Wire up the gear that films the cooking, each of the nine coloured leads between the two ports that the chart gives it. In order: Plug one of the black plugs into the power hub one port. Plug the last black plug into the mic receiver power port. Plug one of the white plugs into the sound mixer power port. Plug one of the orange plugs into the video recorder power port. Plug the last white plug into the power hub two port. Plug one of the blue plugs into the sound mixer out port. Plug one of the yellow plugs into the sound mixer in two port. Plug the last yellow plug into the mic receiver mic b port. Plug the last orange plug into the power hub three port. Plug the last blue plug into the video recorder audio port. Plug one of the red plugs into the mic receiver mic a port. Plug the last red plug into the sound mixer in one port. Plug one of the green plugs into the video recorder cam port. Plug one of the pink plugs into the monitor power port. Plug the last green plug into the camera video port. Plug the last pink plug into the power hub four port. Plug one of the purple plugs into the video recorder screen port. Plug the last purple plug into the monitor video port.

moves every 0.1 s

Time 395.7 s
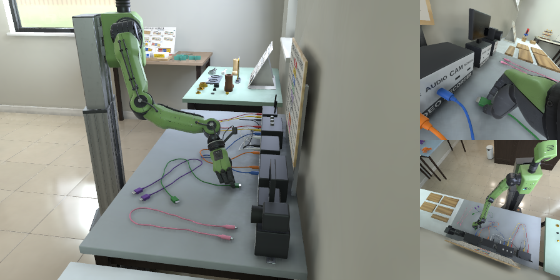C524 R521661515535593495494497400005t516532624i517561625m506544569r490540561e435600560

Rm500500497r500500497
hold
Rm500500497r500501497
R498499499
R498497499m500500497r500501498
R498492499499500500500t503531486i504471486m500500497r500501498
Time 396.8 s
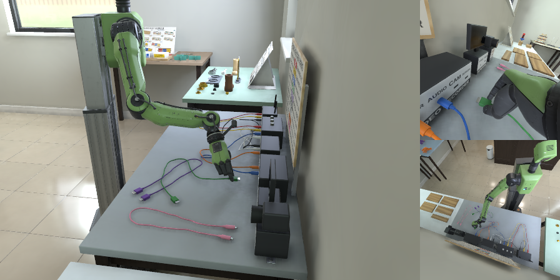C524 R520652515535593491492493401006t515532624i515561625m507545562r490543555e432598557

R499492500
hold
hold
R500500501
hold
hold
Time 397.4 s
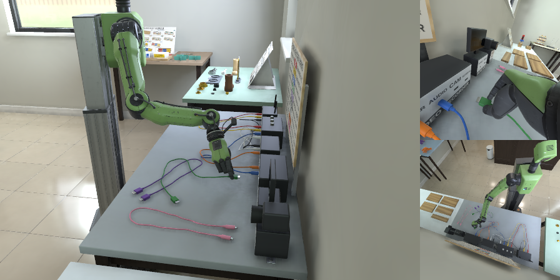C524 R520651515535593490493492401006t516532624i515561625m507545562r490543555e432598556

R501493500499500500500
R504488500
R514491497501501501500
R523500495504502502500
R527506494506501502500
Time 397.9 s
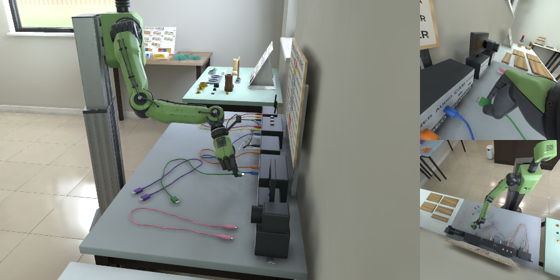C524 R525648513534594491491494401006t516532624i515561625m507545562r490543555e438597558

R525508495505500500500t502520493i503481493m500500501
R519506496504499498500t502524491i504477491
R514503497502499497500t503527489i505474488
R508501498t504530487i506471486
R503500499500500499500t503523492i504478491m500500499
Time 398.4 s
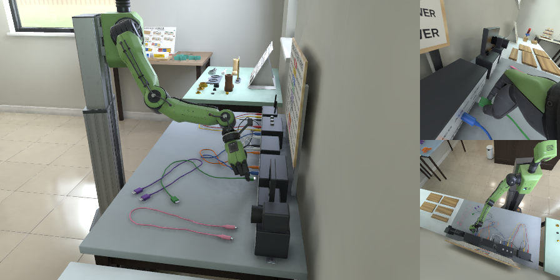C524 R535651512535593498492500400006t516532624i515561625m507545563r490543555e450595563

Rt502516495i503485495
hold
hold
Ri502484494m500500501
hold
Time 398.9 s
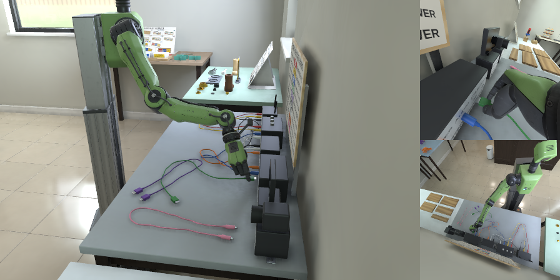C524 R535651512536593497492500400006t516532624i516561625m507545562r490543555e450595563

R500500499501501500500
R501501498501503500500
R502501499502503499500
R502501499502503499500
R503500500
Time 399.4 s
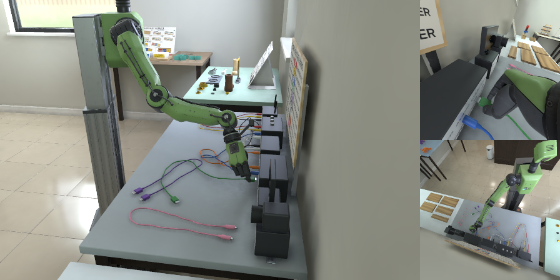C524 R535652511537593498488503401006t516532624i516561625m507545563r490543555e452594563

R503500500501501500500
R503500500
R503499499
R503499500
R503500500500500500500t503519494i503483494
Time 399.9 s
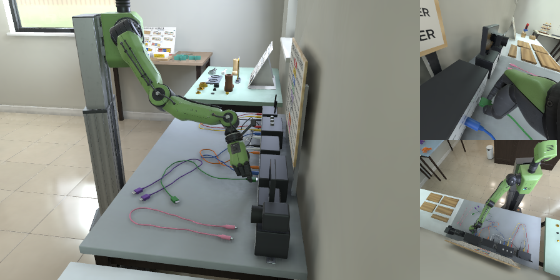C524 R537652511536593499487504401006t515532624i516561625m507545563r490543555e454593564

Rt503522492i503479492
Rt504526490i504476489
Rt505529488i505473487
Rt506532486i506470485
Rt506535484i505467483
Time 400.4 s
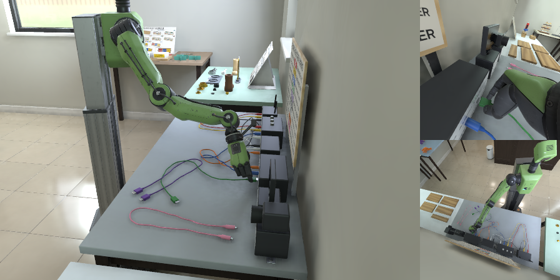C524 R537652510536593499487504401005t514532624i517561625m507545563r490543555e455593564

hold
hold
R502499501
R503499502500500500500
R504499503
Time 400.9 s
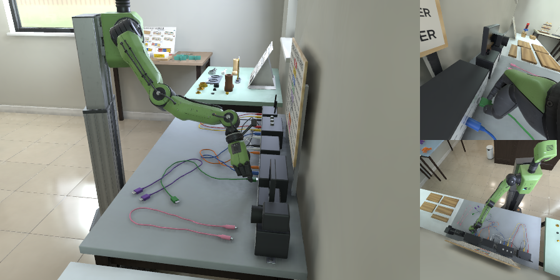C524 R537652511536593500487504401005t514533624i516561625m507545563r490543555e455593564

R505499503500499499500
R505499502
R506499501
hold
R505499502t508534484
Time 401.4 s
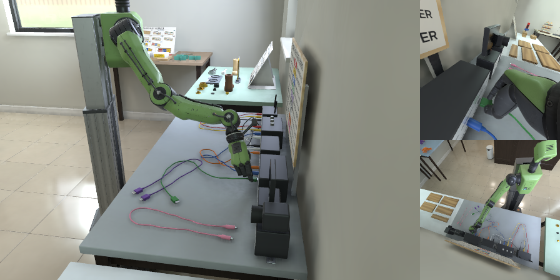C524 R538651511537593500488505401005t513533624i515561625m507545563r490543555e456592564

hold
hold
R505500502501501499500
R506501502502503498500
R507501502502504497500
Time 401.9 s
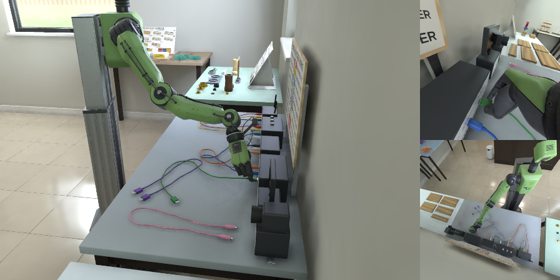C524 R538651511537593500486506401005t513533624i515561625m507545563r490543555e456592565

R507501502502504496500
R508500502
R509499502501500498500t511534484i507467483
hold
R508500503
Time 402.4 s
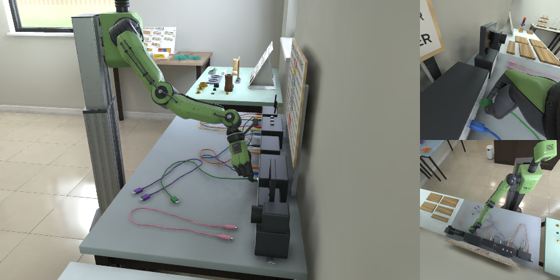C524 R538651510539592501482508402005t512533624i515561625m507545563r490543555e458591565

hold
hold
R508500503501501498500t513534484
R508501504502503497500
R509501504502503496500
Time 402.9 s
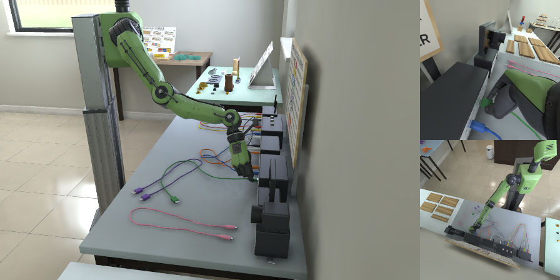C524 R538651511540591501480510403005t512533624i515561625m507545563r490543555e458591565

R510500504502503496500
Rt508534484
R511500503
hold
R509500504500499498500
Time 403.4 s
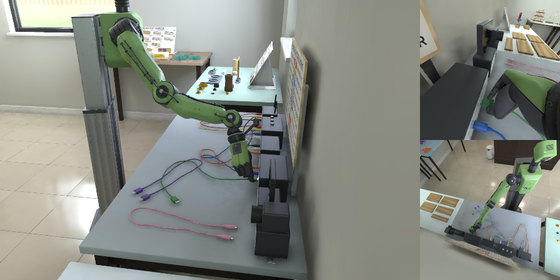C524 R539652511542591501477512403004t508534623i515562625m507545563r490543555e459591566

hold
hold
R509500502498495499500
R509500502497491500500
R509499502496489500500
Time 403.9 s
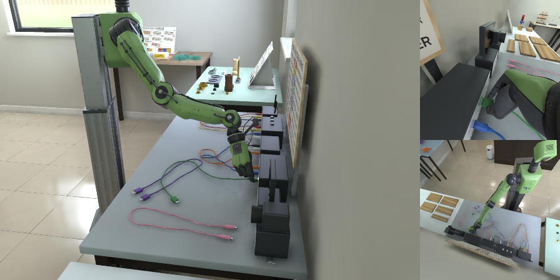C524 R540651511543590501482509402004t509535623i515562625m507545563r490543555e458592565

R507500502495489500500t509532485
R507499501495489500500
R508499501495490500500
R509499501497493499500
R509499501
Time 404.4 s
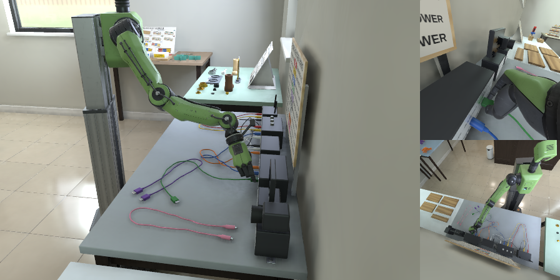C524 R540652511540591500496502400005t511534623i515562625m507545563r490543555e454593564

R509499500
hold
hold
hold
R504500501500499499500t505518494i503482493
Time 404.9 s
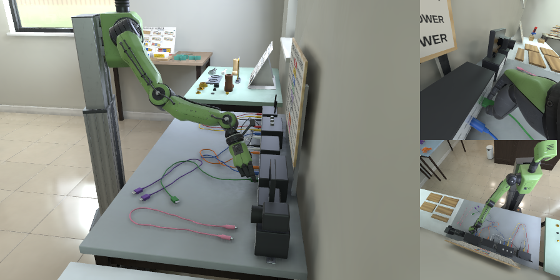C524 R540652510541591500497502400005t510534623i515562625m507545563r490543555e455593564

R500500501499500500500t501500500i500500501
R500500501t500498500i500501500
Rt500497500i500502500
R499496501499500500500t500497500i500503499
R496491500499501500500t501492500i500505499m500500502r500499503
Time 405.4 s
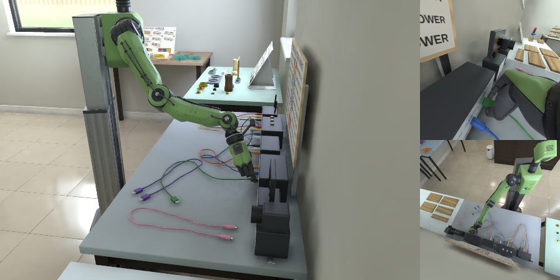C524 R540651511540591499497501400010t510530624i515566626m507545563r490543555e453594564

R492484501497502500500t503494501i500506500m500497504r500499505
R487480502496502501500t504496500i500502500m500498508r500499505
R479477504494502501500t503499500m500499507r500499505
R473478506494503500500t502500500m500501506r500499505
R475483507495502500500r500499505
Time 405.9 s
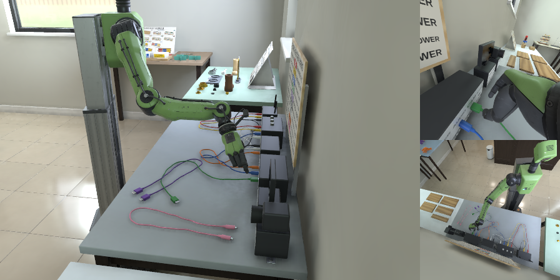C524 R531641512540591490492492401017t514525624i515570625m507543571r490541562e441595557

R482489506496501500500
R491495503m499500502
hold
Rt501500500
hold
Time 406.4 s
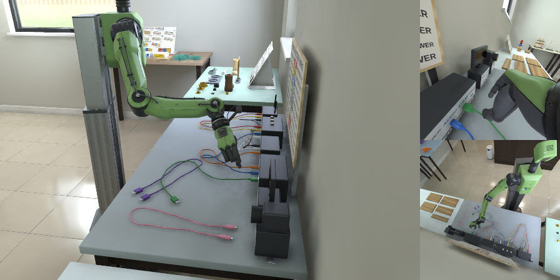C524 R526638513540591486491489401017t514525624i515570625m506543574r490541566e435594554

hold
Rt500496501i499505501
Rt500485502i499517502
Rt500473501i500527501
Rt501471499i501527498
Rt500477497i501519496
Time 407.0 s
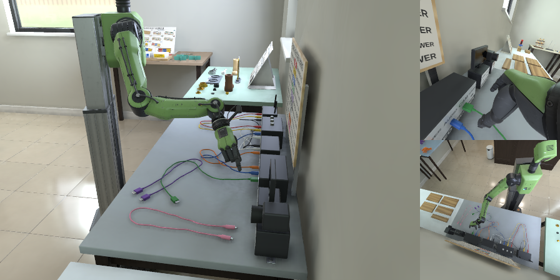C524 R526638513540591486491489401054t515500626i515596627m506543574r490541566e435594554

hold
hold
hold
R504506499502502499500t500503501i500497500
R509514498505503498500t500511501i500490500
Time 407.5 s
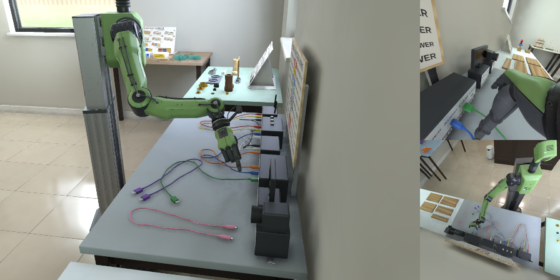C524 R527639513540591487491490401068t515489623i515599626m506543574r490541566e436595555

R514521498507505497500i500491500
R515524497508505497500t500511500
R513521497507504497500t500509496i500492489
R509516498505503498500t500511489i500490484
R505512499503501499500t501512483i501490483
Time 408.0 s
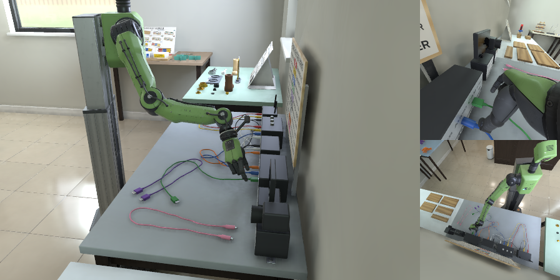C524 R534649512543590495483503401040t515507621i515582617m506543574r490541566e446596561

R503513500502500499500t501510486i501491491
R502513499502499500500t501512492i501490497
R502512499t501511497i501489499
R501510499501499500500t501511499i501488500
R501508500501500499500t501508500i501492500
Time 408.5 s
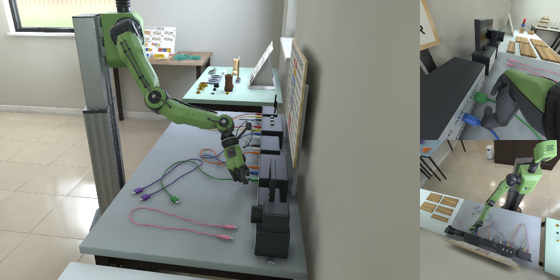C524 R535656512544590498484506401015t517525607i517567608m506543574r490541566e450596564

R502504500501500499500
R503501500t501504500i501494500
R505500499t501507499
R506500498501500500500t501500499i501497499
R506499499t501505496i501491495m500501498r500500498
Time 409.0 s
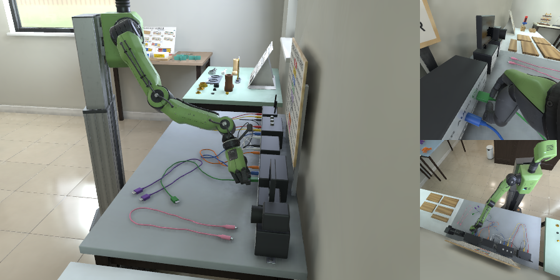C524 R537657511544590500484508402003t517533606i518559608m506543574r490541566e453595565

R507497500500499500500t502511494i503485492m501500497r500500497
R508496500t502515492i503484491m501500497
R510495500500499499500t502514493i503485492m500500497r500500497
R511495499t502512494i503486493m500500497r500500497
R512495499t501510495i502488495m500500497
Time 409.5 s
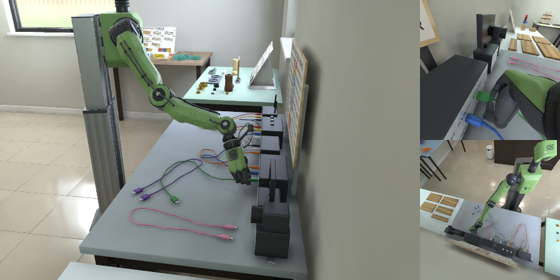C524 R537657511544590501484509402001t517534606i519556607m506543569r490541561e455594566

Rt501508496i502489496m500500497r500501497
R512495500t501507496i501491496m500500497
R513495500500498499500t500505497i500493497m500500497r500501497
Rt501504498i501494498m500500497
Rt501502498i501495499m500501498r500501498
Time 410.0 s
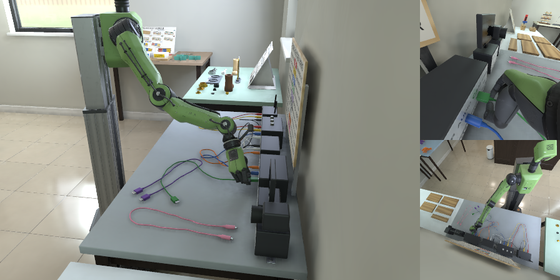C524 R537657511544590501484509402001t517534606i519556607m507543565r490542557e455594566

R511495500t501501499i501496500m500501500r500500501
R505496501499499499500m500500503r500500502
R498497501498500499500t501500499i501497500m500500504r500499503
R497498501499501500500t500499500i500500499m500500504r500499504
R498497499500502501500t500497500i499505499m500500506r500499505
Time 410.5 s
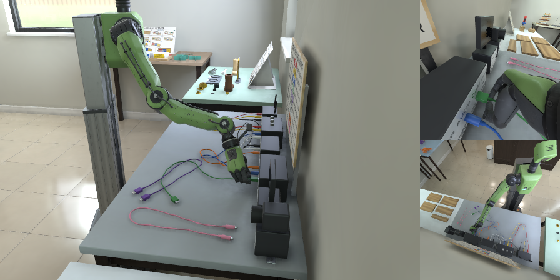C524 R536657511545589499483507402002t518533607i519556608m507544568r490541560e451596565

R497492499499502502500t500495501i499509499m500500506r500499506
R494486500498501503500t500496500i499509500m500500505
R492483505496499502500
R491483513495495499500
R493485525494488493500
